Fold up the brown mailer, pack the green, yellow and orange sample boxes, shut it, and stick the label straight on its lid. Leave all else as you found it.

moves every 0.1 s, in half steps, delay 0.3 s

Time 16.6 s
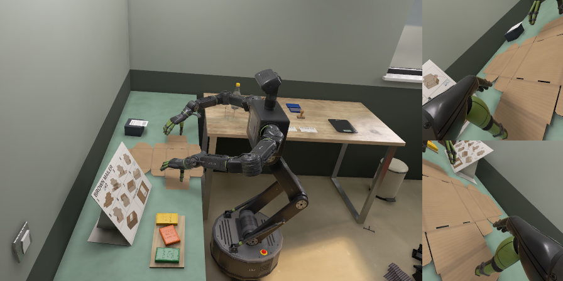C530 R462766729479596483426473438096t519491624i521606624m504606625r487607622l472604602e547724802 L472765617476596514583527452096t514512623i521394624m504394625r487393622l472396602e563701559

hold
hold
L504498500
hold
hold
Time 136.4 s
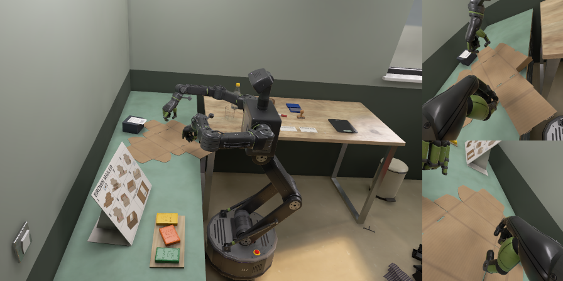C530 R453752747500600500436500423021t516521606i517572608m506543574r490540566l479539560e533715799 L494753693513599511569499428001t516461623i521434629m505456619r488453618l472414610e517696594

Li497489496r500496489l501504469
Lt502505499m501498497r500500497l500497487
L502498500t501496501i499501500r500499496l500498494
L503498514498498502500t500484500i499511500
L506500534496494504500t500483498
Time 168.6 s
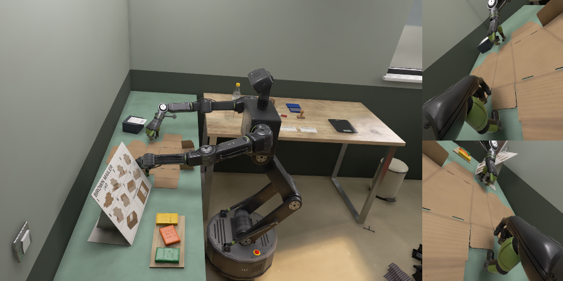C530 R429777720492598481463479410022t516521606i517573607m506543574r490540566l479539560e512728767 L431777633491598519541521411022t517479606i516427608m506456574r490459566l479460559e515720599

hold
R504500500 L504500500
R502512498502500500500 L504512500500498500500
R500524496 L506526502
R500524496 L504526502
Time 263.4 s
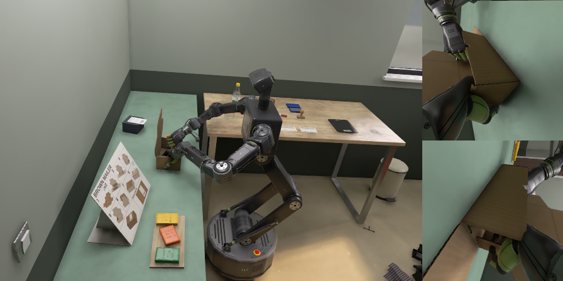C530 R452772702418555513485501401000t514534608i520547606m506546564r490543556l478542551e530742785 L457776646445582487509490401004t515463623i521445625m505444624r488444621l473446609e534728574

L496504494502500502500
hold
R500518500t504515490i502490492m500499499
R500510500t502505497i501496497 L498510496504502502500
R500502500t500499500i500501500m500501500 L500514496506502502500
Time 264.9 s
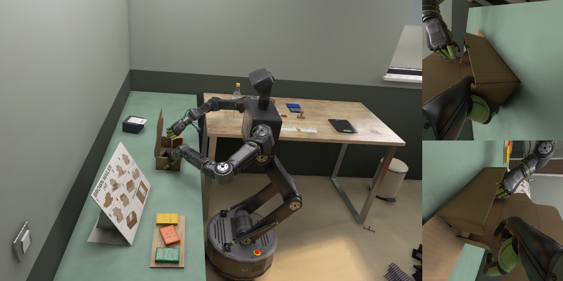C530 R454757702426566509489500401025t516518606i517572608m506544573r490541563l478539556e525730787 L457776646445583492507495400004t516465623i522446625m505445624r487445621l473447609e535727573

R505498480496498460500r500500501
R503498482496498462500r500499501l500501501
R505498482496498462500
R505500482496498462500
R505500484498498462500
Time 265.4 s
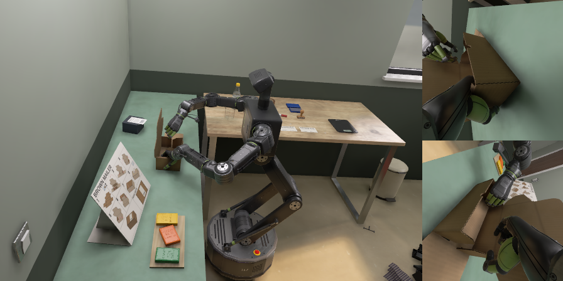C530 R456756698450587503493499400021t516521606i517572608m506543574r490541565l479539559e520724783 L457776646445583492506495400003t515465623i517446624m505445624r488446621l472447609e535727573

R503500484498498466500
R502500490497498480500
hold
R502500500500500498500
R500498500
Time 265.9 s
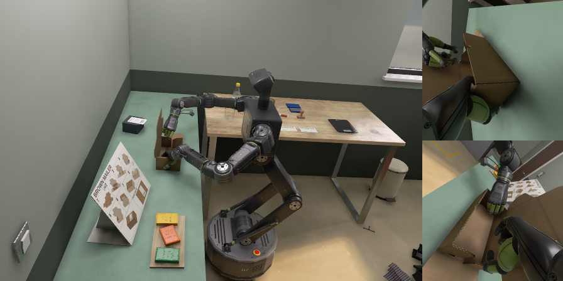C530 R458756693482598499495498400021t516521606i517572608m506543574r490540566l479539560e513722773 L457776646445583493506495400003t515465623i517446624m505445624r488446621l472447609e535727573

hold
Lt504476489i503513494
L500512498t503480493i503511496m500503499r500502499
L500506498t502484494i503509496m500502499
L500500498t502486495i501508497r500501500
L502498498t501488496m500501499
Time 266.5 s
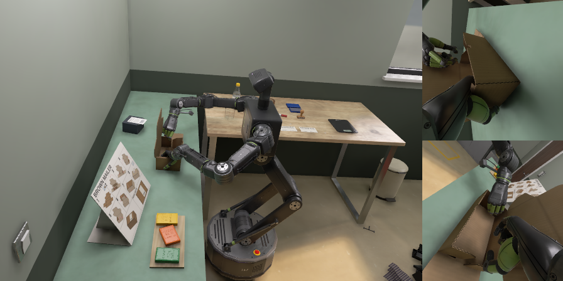C530 R458756693483599499495498400021t516521606i517572608m506543574r490540566l479539560e513722773 L457776646445583492506495400004t515465623i519446625m505445624r488446621l472447609e535727573

L502496498t501489497i499507498
Lt500490497m500501500
Lt500490497
Lt500490497i500506497l501500500
Lt500491497
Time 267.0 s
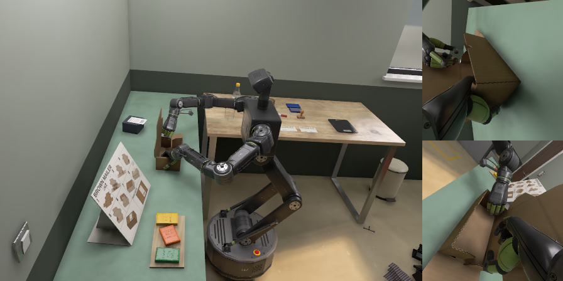C530 R458757693483599499494498400021t516521606i517572608m506543574r490540566l479539560e513722773 L457776646445583492507495400005t516466624i521446625m505445624r488445622l473447609e535727572

Li500505498
hold
hold
hold
hold
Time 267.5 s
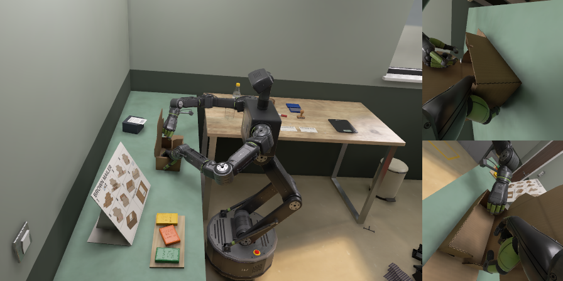C530 R458757693483599499494498400021t516521606i517572608m506543574r490540566l479539560e513722773 L457776646444583492507495400006t515466624i521446625m505445624r488445622l473446609e535727572

L504498502
hold
Lt501491497
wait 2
L502504500500502500500
L502510500500504500500
L502516502498502502500r500502499
L502520504496500502500l499500500
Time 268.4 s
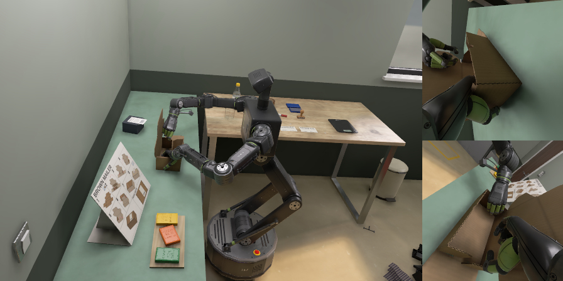C530 R458757693483599499495498400021t516521606i517572608m506543574r490540566l479539560e513722773 L457776646444583492506495400006t515467624i521446625m505445624r488445622l473446609e535727572

L502524504496498500500
L502528504496496500500r500501500
L502530506494498502500
L502532506494498502500t501491498l500501500
hold
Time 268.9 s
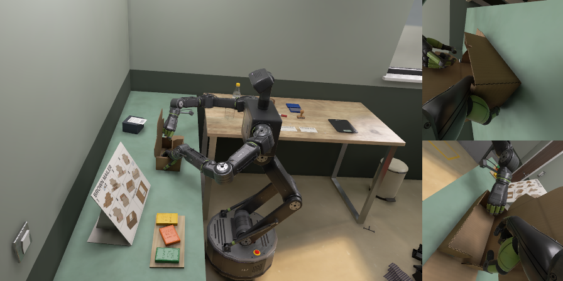C530 R458756693483598499495498400021t516521606i517572608m506543574r490540566l479539560e513722773 L457777646445583491507493400005t515467623i521447625m505445624r487446621l473447609e534727573

hold
hold
hold
L502532506t502492498i500503499m499500500
L502532508492496504500t501493498i500502499m500499500
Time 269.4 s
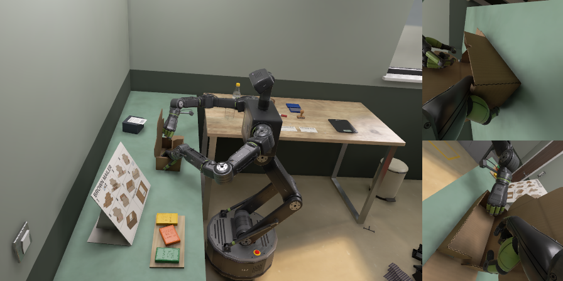C530 R458756693483598499495498400021t516521606i517572608m506543574r490540566l479539560e513722773 L457777646445583491506493400006t514467624i521447625m505445624r487446621l472447609e534727574

L502534508t501494498
L502534506492496504500t501495499i500501499
L502536504t501496500i500501500
L502536504492496502500m500499501
Lt501497499
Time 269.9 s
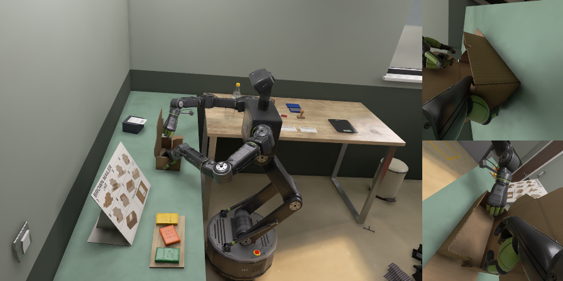C530 R458756693483598499494498400021t516521606i517572608m506543574r490540566l479539560e513722773 L457777647445583490507492401007t514467623i521447624m504444624r487446621l472447609e533727574

hold
hold
L502524502494498504500t501498500
L502512500498500504500t500500501r500499500
L502502500500500504500i500499500m500499500l500499500
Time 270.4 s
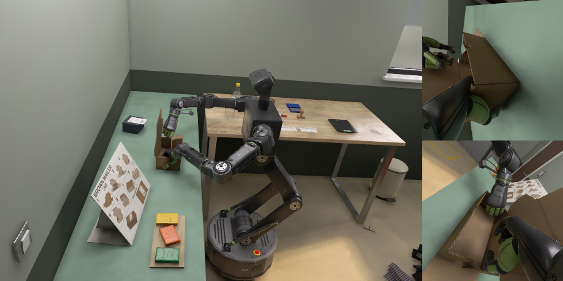C530 R458756693483598499495498400021t516521606i517572608m506543574r490540566l479539560e513722773 L457777648445583490507492401008t514468624i521447625m505443625r487446621l472447609e533727575

L502496500500500504500
L502494500500502504500
L502494500
L502494500500500502500t500499499
hold
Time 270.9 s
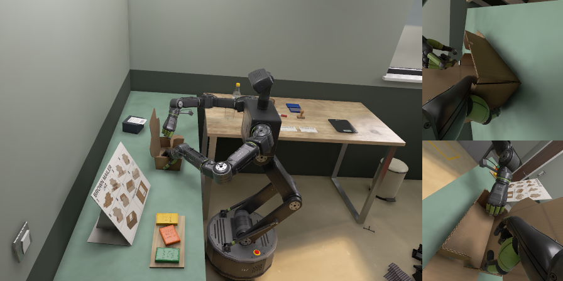C530 R458757694483599499494498400021t516521606i517572608m506543574r490540566l479539560e513722773 L457776648445583492505494400011t514470625i521445625m505443625r487445621l473446609e534727574

Li500502499
Lt500498499
hold
Li500502499
Lt500498500
Lt501498500i500499500r500498500l500495500
Lt501494499i500501500m500501500r500503500l500499500
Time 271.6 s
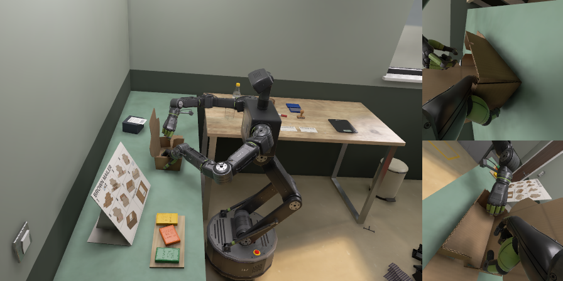C530 R458757693483599499495498400021t516521606i517572608m506543574r490540566l479539560e513722773 L457776648444583492505494400010t514470624i521446624m505443625r487445621l473446609e534727573

Lt501491498i500502499m500502499
R506498498 Lt501493498l500502500
R533498483500500506500 L502500500500498500500t500494499l500502500
R564498465502502510500 L502502500500496500500t500496499i500501500
R580498454501502512500e504496508 L502506500
R582498452501500512500 L502508500t500497499
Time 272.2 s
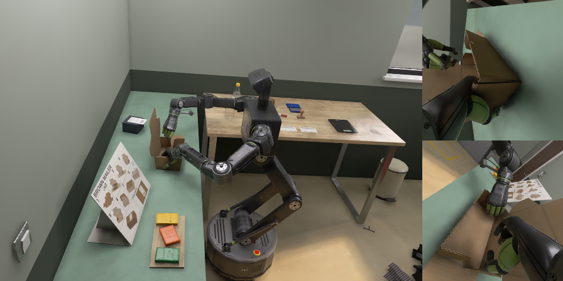C530 R460757692481598499495498400021t516521606i517572608m506543574r490540566l479539560e514722774 L457776647444583492506494400007t515467624i521446624m505444624r487446622l473446609e534727573

R576508449 Lt500498500m500500501
R568524447 Li500500501m500499501
R544542462 Lt501499500
R517554481 Li500499500
R496546494 L502506500500498502500
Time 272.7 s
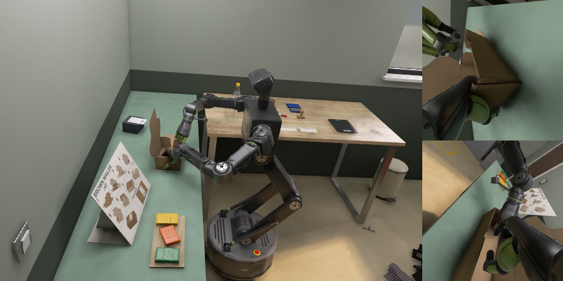C530 R481759678474597501494499400021t516521606i517572608m506543574r490540566l479539560e514724773 L457776647445583491507494400008t514468624i521446625m505444625r487446622l473446609e534727574

R486524499 Lt501499500i500499500
R482514503m500501501
R476514503
R476514503m500501502 Lt501499500
R480516503504502498500i499501500
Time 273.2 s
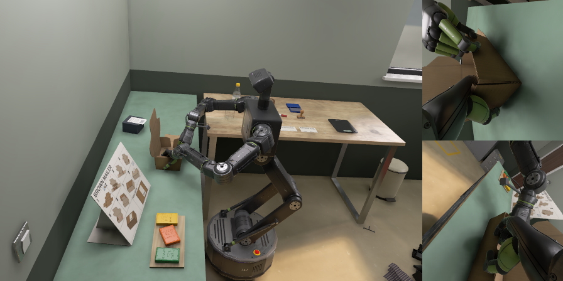C530 R481766675473596499495497400021t516521606i517572608m506543573r490540566l479539560e514728771 L457776648445583491507494400009t514469624i521444625m504443625r487446622l473446609e534728574

R484514505m500501503
hold
Ri498502500
hold
Rm499502503 Lt501496499
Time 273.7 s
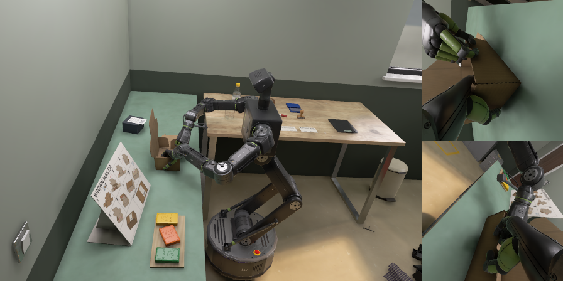C530 R478766675473596498495497400021t516521606i518571607m507543573r490540566l479539560e514728771 L457776647445583491507494400011t515470625i521444625m504443625r487447622l473446609e534728574

Ri497503500 Lt501490497i500503498m500501499
Lt502484495i499507497m500503498r501503499
Lt502478493i499509496m500504498
Rm499501503 Lr501503499
Rm499501504 L502506504i500505498m500502499
Ri496503501
hold
Lm500501500
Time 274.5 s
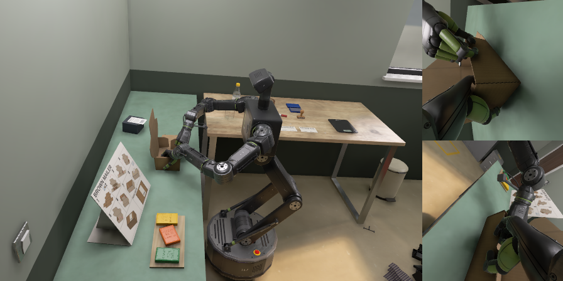C530 R478766675473596498495497400022t516521606i518572607m506544574r490540566l479539560e514728771 L457776647445583490508494401005t515468624i520448623m504447623r488448622l473446609e534727574

Rt501505500i498497501m500501502
R494506502i499496500m500500501
R496496502i500495500
R500478504i500495500 Lt503480493
R504460508t500501500
R491446532500498500500t500501500i500498500
R471446557500492502500t500500499i501497498m500500499 Lm500502499r500503498
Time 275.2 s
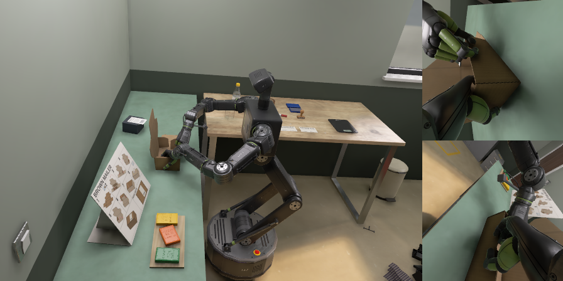C530 R478766675474597500495498400015t517526606i517569608m506543575r490540566l479539560e513727770 L457776647445583490508494401005t515467624i521448624m504447623r488448622l473446609e534727574

R447464568499494512500t500504498i501494497m500500497r500500498l500500498e516476541
R431486563497496522500t500501500i500501500m500501500r500500501l500499500
R425498561495498528500t500500501i499502501m500500501r500500501
R425502559495498530500l501500501 Lt502482494
R425502559495498530500
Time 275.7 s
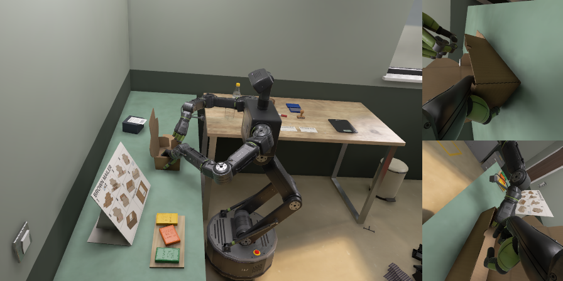C530 R469755687468595498498498400010t517528605i518563606m506543573r490540565l478539559e516722778 L457776648445583491508494400004t515467624i521447624m504447624r487448622l473446609e534727574

R427504557495498528500
R454512536497500520500
R485522511498500510500
R500516500500500504500
hold
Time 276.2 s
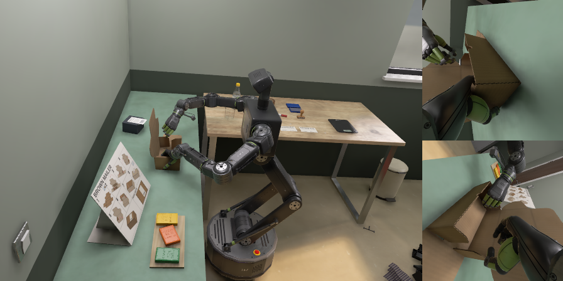C530 R448756702445583493501492400012t517528607i517566608m506543575r490540566l479539560e522726785 L457776648445583491508494400004t514467624i521448624m504447624r487447621l473446609e534727574

hold
hold
hold
R504526500500502502500
R506550502498504502500
R506556502
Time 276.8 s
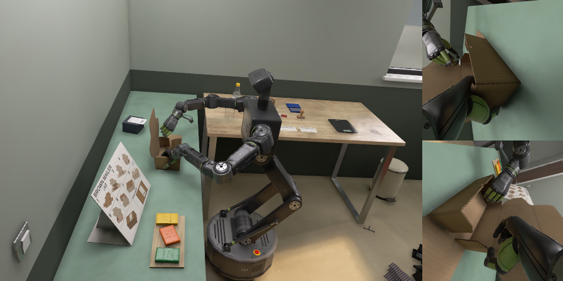C530 R447759702443582493502492400012t517528607i517566608m506543575r490540566l479539560e522727785 L457776648445583491507494400004t514467624i521447624m504447624r487447621l473446609e534727574

R502546502 Li500505498m500503498r500503499
R502526500
hold
hold
Ri500495500
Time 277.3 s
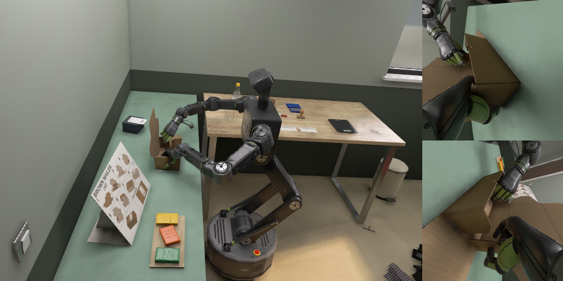C530 R448770703442581493500491400012t517527607i517566608m506543575r490540566l479539560e524732785 L457776648445583491508494400004t514467624i521447624m504447623r487447622l473446609e534727574

hold
hold
Ri500495500
Ri500495500
Ri500495500
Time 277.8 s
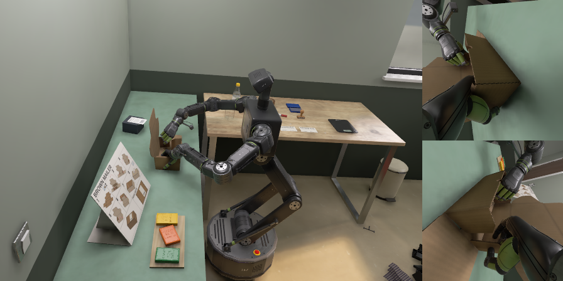C530 R448770703442581493500491400010t517527607i518562608m506543574r490540566l479539560e524732785 L457776648445583491508494400004t514467624i521447624m504447623r487447622l473446609e534727574

Ri501495500
Ri501495500
Ri501495500
Rt500502499i500499499
Rt501508497i501495496m500500498r500500498l500500498
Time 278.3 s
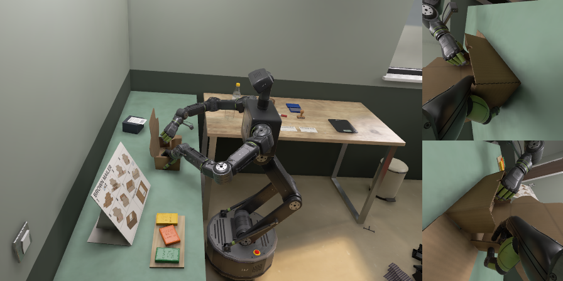C530 R448770703442581493500491400007t517527607i519556608m506543574r490540566l479539560e524732785 L457776648445583491508494400004t514467624i521447624m504447623r487447622l473446609e534727574

Rt502514494i502490492m500500497r500500497l500500497
Rt502518492i503487491
Ri502491494m500500497r500500497l501500497
Rt502518490i502490495r500500497
Rm500500497l501501498
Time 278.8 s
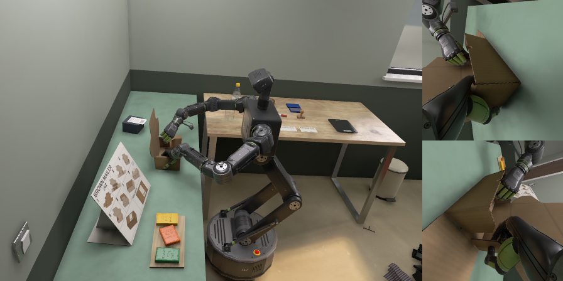C530 R448770703442581494500492400000t517532606i520547603m506546573r490541564l479539557e524732785 L457776648445583491508494400004t514467624i521447624m504447623r487447622l473446609e534727574

Rm500500497r500500497l500500498
Ri502489493m500500497l500500498
Rm500500497r500501497l500500498
hold
hold
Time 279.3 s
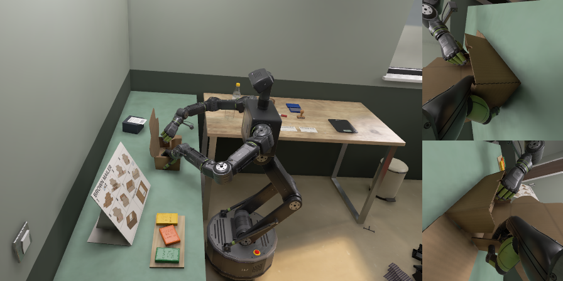C530 R448770703442581493500492400000t517533608i520548604m506548570r490540560l479540554e524732785 L457776648445583491508494400004t514467624i521447624m504447623r487447622l473446609e534727574

Rm500500497r500501498l500501499
hold
Lt503482494i499504499m500504498r501504498
R502504498r500501499l500501499
R504510496
R508516496500500502500 Li500505498
R512520497500500504500
R514524497500498504500
R512522497500498502500e506506504
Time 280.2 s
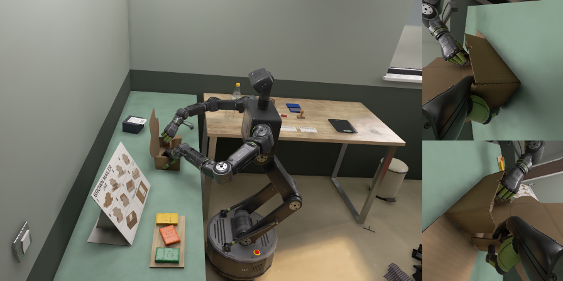C530 R448770703441580494499492400000t517533607i520548604m506549567r490543556l478542551e525733785 L457776648445583491508494400004t514467624i521447624m504447623r487447621l473446609e534727574

R510522494500498502500i503488491e504504502
hold
hold
hold
R504512496502502508500
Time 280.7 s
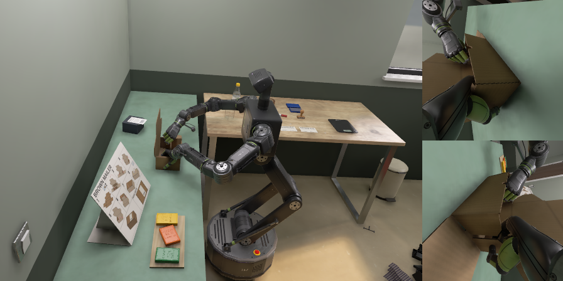C530 R450772703437577494500492400000t515534607i520548605m506550567r490543556l478542551e526733787 L457776648445583491508494400004t515467624i521448624m504447623r487448621l473446609e534727574

R506506494503504520500
R506506492505506522500
R506508492507508522500
R506510490509510522500
R506514490507510522500
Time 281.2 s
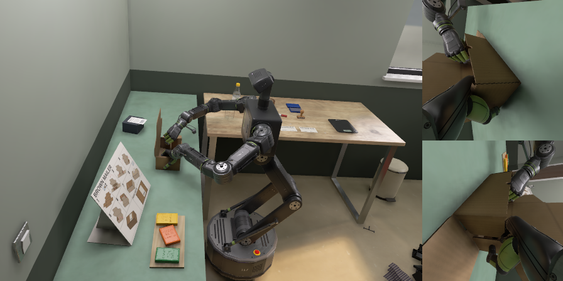C530 R450771703430571497498494400000t516534607i520548605m506549567r490543556l478542551e527735787 L457776648445583491508494400004t515467624i521448624m504447623r487448621l473446609e534727574

R506516490507510522500
R508516492507510520500
R508516494503506512500t504516490i503487490m500499499
hold
Rt503517489i503489492
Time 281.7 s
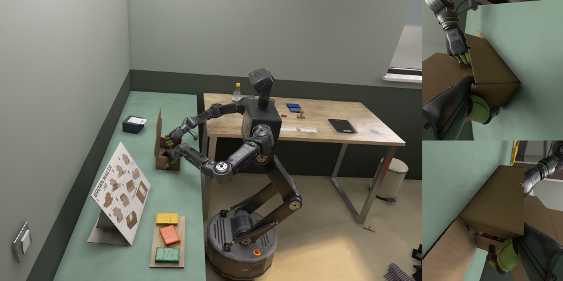C530 R449771702416553510488501401000t516534607i520548605m506548567r490543556l478542551e532746784 L457776648445583491508494400004t515467624i521448624m504447623r487448621l473446609e534727574

hold
hold
R508516496500500506500
R508516496500500510500
R508516496500500510500
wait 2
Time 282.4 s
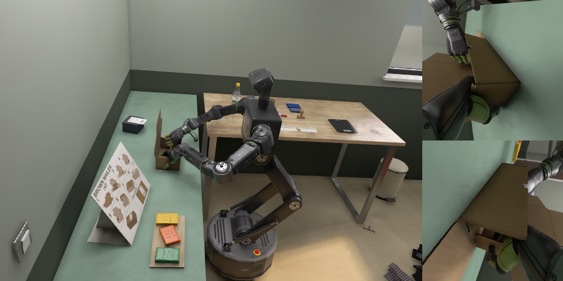C530 R449771702415551511487501401000t517534608i520548605m506548567r490543556l478542551e532748783 L457776648445583491508494400004t515467624i521448624m504447623r487448621l473446609e534727574

L502500500500498502500t503483495i499504499r501503499
L502496500t501492498i500502499m500502499r500501500
L500494500t500501500i500499500m500499500r500499500
Lt500501500l500499500
L500494500500498502500
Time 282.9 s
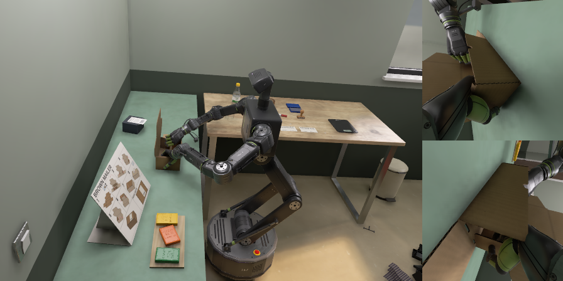C530 R449771702415551511487501401000t517534608i520548606m506548567r490543556l478542551e532748783 L457776648445583490508493401004t515467624i521447624m504447623r487447622l473446609e534727574

hold
hold
L500498502
L500504502
L500510502498498500500
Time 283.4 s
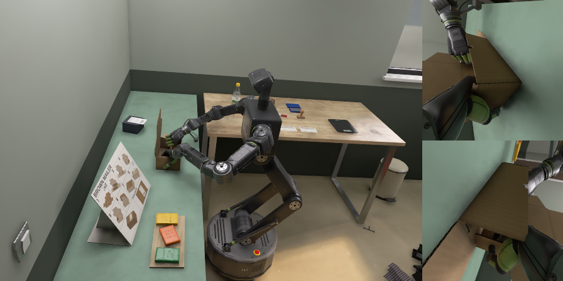C530 R449771701415551511487501401000t517534608i520548606m506548567r490543556l478542551e532748783 L457776647444583490509494401008t515469624i521446624m504446623r487446622l473445609e534727574

L502516502t499499499
L502520504496496500500t499498499
L502526504494496500500
L502530504492496500500
L502534506t501498500
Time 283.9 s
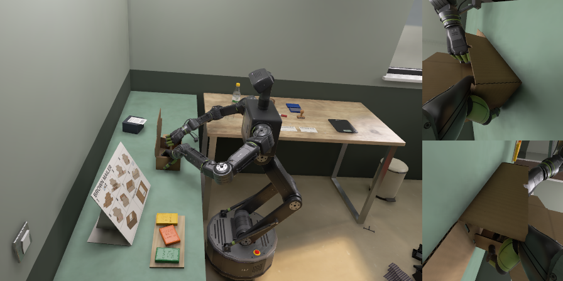C530 R449771701415551511487501401000t517534608i520548606m506548567r490543556l478542551e532748783 L457776648444582490510494401008t514469624i521446624m504446623r487446622l473445609e534728574

L502536506
L502536506
L500536506492496502500
hold
Lt502497500
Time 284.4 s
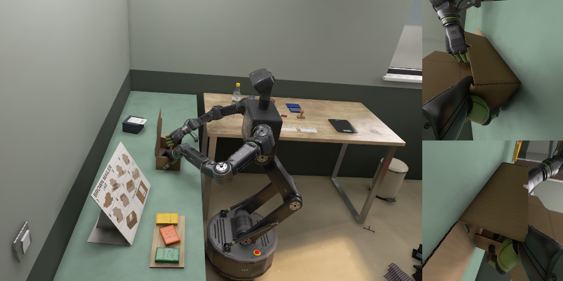C530 R449771701415551511487501401000t517534608i520548606m506548567r490543556l478542551e532748783 L457777648446583489510493401008t514469624i521446624m504446623r487446622l473445609e533728575

Lt502497499
hold
Lt501497500i500501501m500501502r500503500l500502500
Lt501499500
Lt501500501i500496501m500502502r500501500
L500536504t501497500i500498500m500499500r500501499l500502500
Lt502485496i500504498m500502498r501503499
Lt503473491i499511496m501505497r501504498
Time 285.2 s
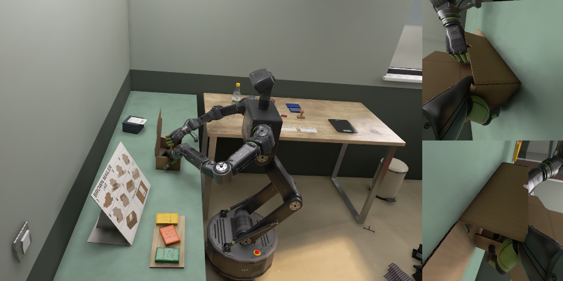C530 R449771701415551512487501401000t517534608i520548606m506548567r490543556l478542551e532748783 L457777648446583489510494401008t514470624i521447625m504446625r487447622l473447609e533728575

Lt504467486i499515494m501508496
Lr501505498l500501499
Lr501504498
Lm500506497
hold
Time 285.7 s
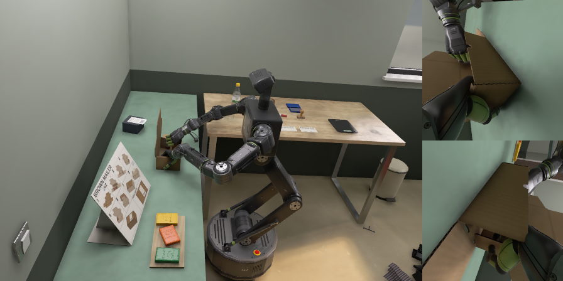C530 R449771701415551511487501401000t517534608i520548606m506548567r490543556l478542551e532748783 L457777648446583489510493401004t515467624i521448624m505447624r488448622l472448609e533728575

hold
L502524506494498504500t502484494i499507497m500503498r500502499
L502510504496498504500t500501500i500501500m501500500r500501500l500501500
L500500504498500504500t500502500i500498500m500498500r500498500l500498500
L500492504500500504500t500503500i500496500m500496500r500496500l500496500
L500490504500498504500t500503499i500491500m500492500r500493499l499491500
Lt500502500i500490501m500493501r500492500l500489500
Li500491500m500495501r500493500l500492500
